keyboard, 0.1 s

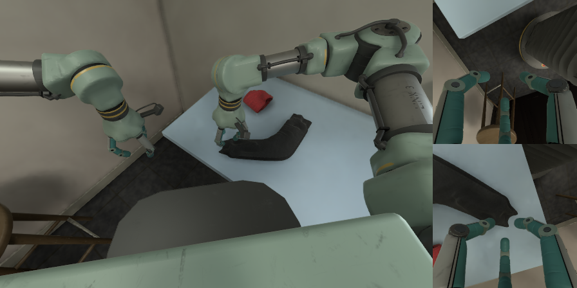R 37 474 345, 0 100 0, -100 0 7, 40, tips 0 -28 147, 24 14 147, -24 14 147. L -227 432 275, 0 100 0, 86 0 -52, 60, tips 0 38 147, 33 -19 147, -33 -19 147. Base. Head -8 56. Camera 1363, 0 83 55, 100 0 0

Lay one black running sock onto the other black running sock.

R> a1 f10 x1 L> x1
